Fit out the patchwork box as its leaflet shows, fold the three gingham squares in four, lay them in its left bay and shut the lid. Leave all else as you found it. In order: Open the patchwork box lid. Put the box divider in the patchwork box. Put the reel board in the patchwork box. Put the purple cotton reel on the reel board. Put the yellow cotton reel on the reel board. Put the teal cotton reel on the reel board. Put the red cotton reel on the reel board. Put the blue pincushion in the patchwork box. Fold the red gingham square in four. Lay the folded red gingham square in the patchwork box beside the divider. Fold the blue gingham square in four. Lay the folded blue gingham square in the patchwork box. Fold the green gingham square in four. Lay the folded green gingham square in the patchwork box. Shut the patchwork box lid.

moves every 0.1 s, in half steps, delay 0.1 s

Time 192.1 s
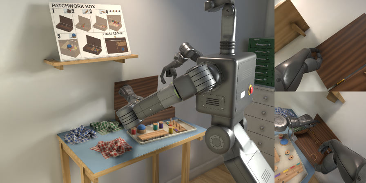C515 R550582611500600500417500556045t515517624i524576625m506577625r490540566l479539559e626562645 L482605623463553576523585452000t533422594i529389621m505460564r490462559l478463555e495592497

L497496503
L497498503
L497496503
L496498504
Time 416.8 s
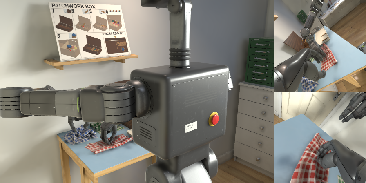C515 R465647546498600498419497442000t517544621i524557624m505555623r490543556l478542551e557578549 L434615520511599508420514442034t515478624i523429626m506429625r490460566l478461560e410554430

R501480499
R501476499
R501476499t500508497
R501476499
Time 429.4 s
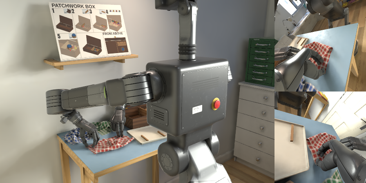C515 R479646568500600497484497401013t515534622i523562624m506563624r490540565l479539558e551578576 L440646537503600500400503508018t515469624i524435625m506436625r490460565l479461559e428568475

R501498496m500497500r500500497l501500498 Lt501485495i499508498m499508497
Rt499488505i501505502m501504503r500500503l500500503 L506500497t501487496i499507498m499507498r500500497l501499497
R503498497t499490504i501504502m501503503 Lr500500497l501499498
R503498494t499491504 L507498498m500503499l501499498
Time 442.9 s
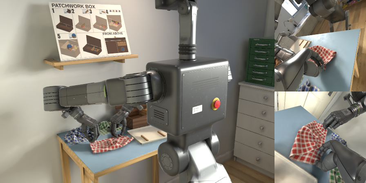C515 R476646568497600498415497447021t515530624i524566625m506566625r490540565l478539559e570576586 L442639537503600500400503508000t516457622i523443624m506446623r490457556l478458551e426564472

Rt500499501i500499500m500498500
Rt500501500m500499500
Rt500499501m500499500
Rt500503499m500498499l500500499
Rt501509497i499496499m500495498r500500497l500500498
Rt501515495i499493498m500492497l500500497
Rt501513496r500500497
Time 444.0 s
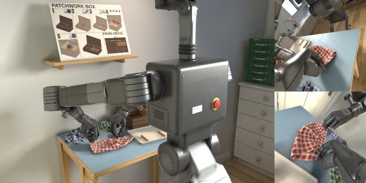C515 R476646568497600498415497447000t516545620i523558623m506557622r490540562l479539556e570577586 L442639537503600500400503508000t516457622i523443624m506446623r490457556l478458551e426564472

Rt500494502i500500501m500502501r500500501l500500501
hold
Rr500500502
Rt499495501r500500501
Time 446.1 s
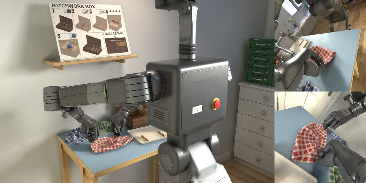C515 R476646568497600498415496447000t513542624i523542623m504549625r490540563l479539556e570576586 L442639537503600500400503508000t516457622i523443624m506446623r490457556l478458551e426564473

Rr500500497l500500498
Rl500500498
Rr500501497l500501498
Rl500501498
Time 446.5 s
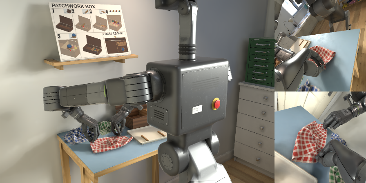C515 R475646568497600498415496447000t513542625i523542623m504549626r491540559l479540553e570576586 L442639537503600500400503508000t516457622i523443624m506446623r490457556l478458551e426564473

hold
R503496500r499501499l500501499
R503492500l500501499
R503486500r499501499
R501480499r500502499e500484506
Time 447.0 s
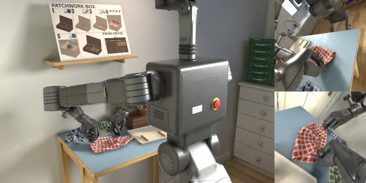C515 R476645568497600498415497447000t513542625i523543623m504549626r490541557l478542551e570576587 L442639537503600500400503508000t516457622i523443624m506446623r490457556l478458551e426564472

R501478499
R501480499
R501482499
R501482499
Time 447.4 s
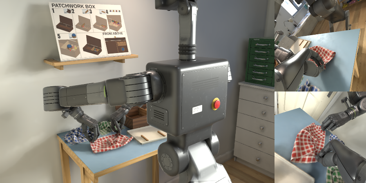C515 R475642568497600498415497447000t513542625i523543623m504549626r490543556l478542551e570573588 L442639537503600500400503508000t516457622i523443624m506446623r490457556l478458551e426564472

R503484500
R504490498
hold
hold
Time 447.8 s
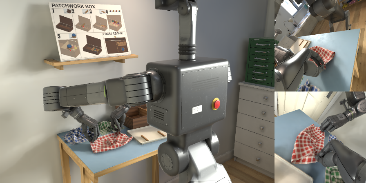C515 R476639567497600498415496447000t513542625i523543623m504549626r490543556l478542551e571572588 L442639537503600500400503508000t516457622i523443624m506446623r490457556l478458551e426564472

hold
R501496501
R501494499 L501494499501500501500
R503488497501500501500 L501488499
R503480494504500501500 L501480499503496503500
R503474494506500503500 L503472497504492504500
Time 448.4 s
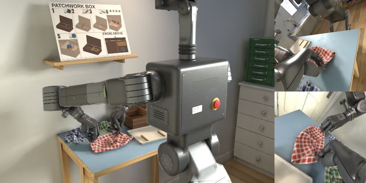C515 R476638567497600498415496447000t513542624i523543623m504549626r490543556l478542551e571571588 L442638537503600500400503508000t516457622i523443624m506446623r490457556l478458551e426564472

R504466493506498503500 L500462497507490504500e489474473
R503456494507498504500 L498456496509490505500m500504498
R501450493509498505500 L498452496507488507500
R503452491509498503500 L498452496507488507500
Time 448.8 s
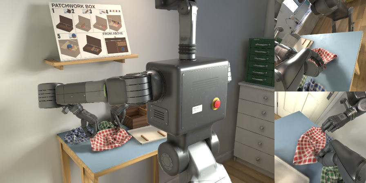C515 R476631567495600503416497446000t513542624i523543623m504549626r490543556l478542551e572567590 L442631536499600505400499502000t516457622i523443624m506446623r490457556l478458551e424559466

R501452493509498503500e502462507 L497450497509488505500i499507498
R500450494510498504500 L499450499509488505500
R500450494509498505500 L499450499507486507500
R501450496507498504500 L499450499509486508500e495470470
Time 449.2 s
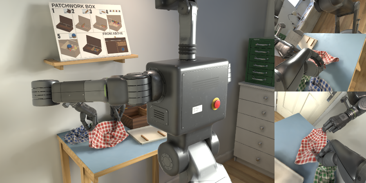C515 R475622565492599510417499445000t513542624i523543623m504549626r490543556l478542551e572559591 L441621536494599510400495493000t516457622i523443625m506446623r490457556l478458551e422554459

R501450496507500504500 L499450499509488505500m499504498
R501450496509498505500 L497450500509490503500
R500450497509498505500 L497450500509490503500
R500452497507498504500 L496452502509488503500m500503499
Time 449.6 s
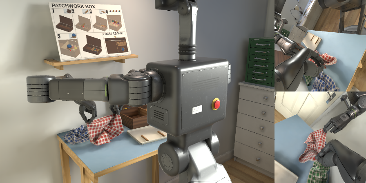C515 R475613565489598515417499444000t513542624i523543623m504549626r490543556l478542551e573553592 L440612536489598515402492484000t516457622i523444625m506447623r490457556l478458551e421549453

R499450499507498504500e500466500 L497452503509488503500
R499450499507498504500 L497452503509490503500
R499450499507498504500 L496450504509490503500
R499452501507498504500 L494450503509490503500
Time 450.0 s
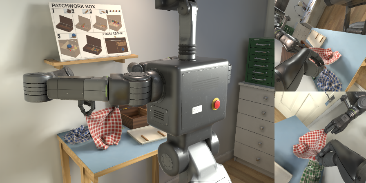C515 R474601565485597521418500443000t513542624i523543623m504549626r490543556l478542551e574547592 L438601537486597521404491475000t516457622i523444625m506447623r490457556l478458551e421546448

R499452501507498507500 L495452506509490503500
R499454501506498505500 L495456506509490503500e501482487
R499462501506500503500 L497462506507492504500
R499468501506500503500 L499468504506494503500
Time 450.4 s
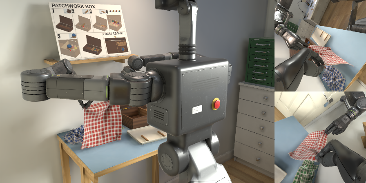C515 R473592565482595525419500441000t513542624i523543623m504549626r490543556l478542551e574542592 L436592538482595526406491467000t516457622i523444625m506448623r490457556l478458551e421543445

R500480500 L499480501504494501500
R501484501 L500484500
R501492501501500501500
hold
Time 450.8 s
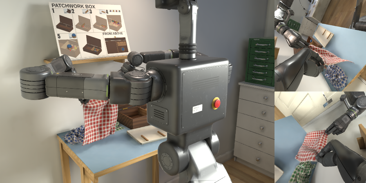C515 R472587565481594527419500441000t513542624i523543623m504549626r490543556l478542551e574539592 L435587539480594528407491463000t516457622i523444625m506448623r490457556l478458551e421542443

hold
L503498500
hold
hold
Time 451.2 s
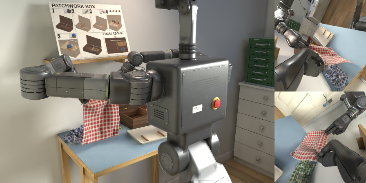C515 R472587566480594528419500441000t513542624i523543623m504549626r490543556l478542551e574539592 L435587539480594528408491463000t516457622i523444625m506448623r490457556l478458551e421542443

hold
hold
hold
hold
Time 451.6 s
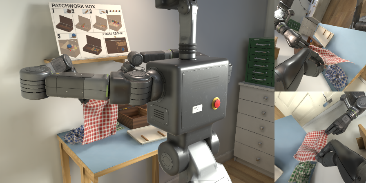C515 R472587566480594528419500441000t513542624i523543623m504549626r490543556l478542551e574539592 L435587539480594528407491463000t516457622i523444625m506448623r490457556l478458551e421542443

hold
hold
hold
hold
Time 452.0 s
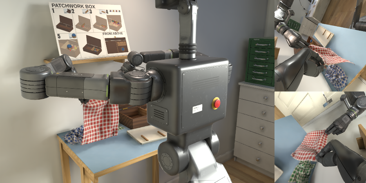C515 R472587566480594528419500441000t513542624i523543623m504549626r490543556l478542551e574539592 L435587539480594528407491463000t516457622i523444625m506448623r490457556l478458551e421542443

hold
hold
hold
hold
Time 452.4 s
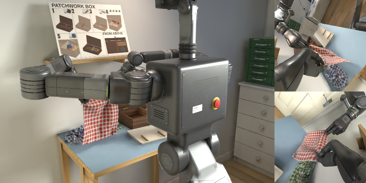C515 R472587566480594528419500441000t513542624i523543623m504549626r490543556l478542551e574539592 L435587539480594528407491463000t516457622i523444625m506448623r490457556l478458551e421542443

hold
hold
hold
hold
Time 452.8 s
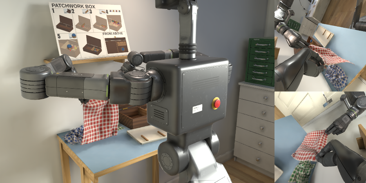C515 R472587566480594528419500441000t513542624i523543623m504549626r490543556l478542551e574539592 L435587539480594528407491463000t516457622i523444625m506448623r490457556l478458551e421542443

hold
hold
hold
hold
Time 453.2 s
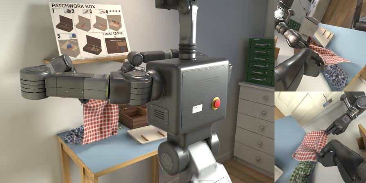C515 R472587566480594528419500441000t513542624i523543623m504549626r490543556l478542551e574539592 L435587539480594528407491463000t516457622i523444625m506448623r490457556l478458551e421542443

hold
R501498501 L503498503
R502498504 L502498504
R502500507 L500500508
R500502511501500501500 L500502511501500501500
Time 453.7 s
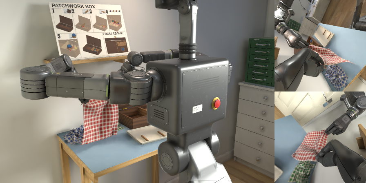C515 R472587566480594528419500441000t513542624i523543623m504549626r490543556l478542551e574539592 L435587539480594528407491463000t516457622i523444625m506448623r490457556l478458551e421542444

R498504514 L499504516
R498506517503500503500 L498504517503500503500
R496508519 L496506519
R498510517503500503500 L496510516503500503500
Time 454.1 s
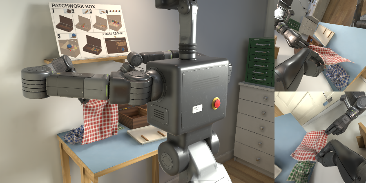C515 R471588569480594529419500441000t513542624i523543623m504549626r490543556l478542551e574541592 L434588542480594528408491463000t516457622i523444625m506448623r490457556l478458551e421542446

R500514508 L500514508
R503518503 L504516501501498501500
R507522496 L508522494
R511526488 L511528488503498500500
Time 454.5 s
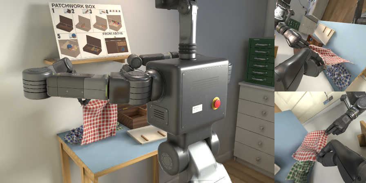C515 R470591572478593530419500441000t513542624i523543623m504549626r490543556l478542551e574543592 L433591545478593530408490462000t516457622i523444625m506448623r490457556l478458551e421544448

R516530482e506510503 L514530483501498499500
R518530481e509506503 L516530480501496499500e499504480
R518528481 L518530478
R516526480 L518522481
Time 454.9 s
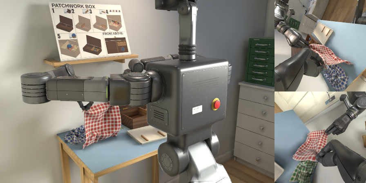C515 R472598569478593530419500441000t513542624i523543623m504549626r490543556l478542551e575545592 L436598542478593530409491460000t516457622i523444625m506448623r490457556l478458551e421546444

R518528478 L516526480
R516524480 L516524480499500499500
R516524480 L516524480
R518524478 L518524478
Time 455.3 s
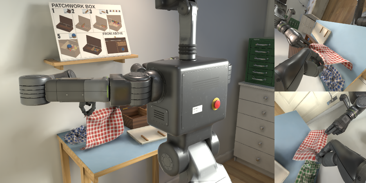C515 R475604564478593530419500441000t513542624i523543623m504549626r490543556l478542551e576548593 L439604538478593530409492460000t516457622i523444625m506448623r490457556l478458551e421547440

R518522478499500499500 L519522477
R519522477 L519520477
R519522477 L519520477499500499500
R519520477 L519520477
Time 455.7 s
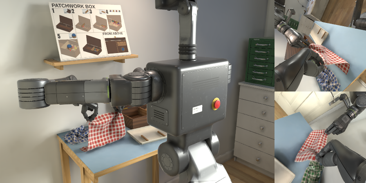C515 R479609560479593530419500441000t513542624i523543623m504549626r490543556l478542551e577551593 L442609533479593530409492460000t516457622i523444625m506448623r490457556l478458551e421549436

R520520475 L520520475
R522520477497500500500 L520520475
R520520475 L520520475497500500500
R520520475 L520518475
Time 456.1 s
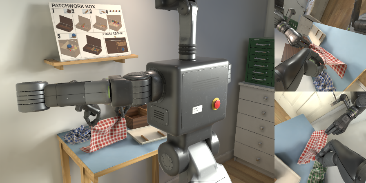C515 R482614555479593529419500441000t513542624i523543623m504549626r490543556l478542551e578554593 L446614528479593529409492460000t516457622i523444625m506448623r490457556l478458551e422551433

R520520475 L520518475
R520520475499500499500e503512500 L520520475
R520518475 L520518475499500499500
R519516474 L520518475
